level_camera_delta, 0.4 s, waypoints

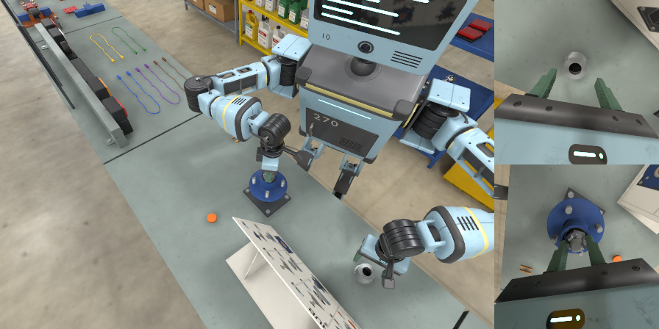R 74 737 518, -1 100 0, -15 0 -99, 35. L 365 808 238, 1 100 0, -84 1 54, 73. Base. Camera 882, 0 80 60, 100 0 0

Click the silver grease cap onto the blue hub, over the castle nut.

R502499498499599499490 L501509497501500500500 B500500500
